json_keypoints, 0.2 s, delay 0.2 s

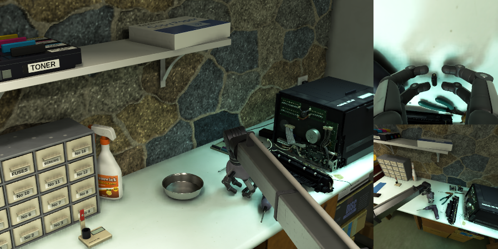R 289 -1029 6, -15 -23 -96, 84 -54 0, 22, tips 18 -20 130, 18 18 130, -18 18 131, -18 -18 130. Camera 428 436 860, 4 -93 -38, -100 -5 1
{"arm": {"points": [306.5, -1001.4, 121.7, 271.0, -1017.3, 6.3, 306.3, -1040.0, 6.2], "thumb": [18.4, -19.6, 130.5], "index": [18.4, 18.5, 130.2], "middle": [-18.4, 18.2, 130.6], "ring": [-18.4, -18.3, 130.5]}}

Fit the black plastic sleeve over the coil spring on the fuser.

{"arm": {"points": [309.0, -996.8, 120.6, 275.1, -1010.0, 4.2, 311.5, -1033.3, 4.3], "thumb": [18.4, -19.7, 130.7], "index": [18.4, 20.2, 130.6], "middle": [-18.4, 19.5, 131.1], "ring": [-18.4, -19.6, 131.1]}}
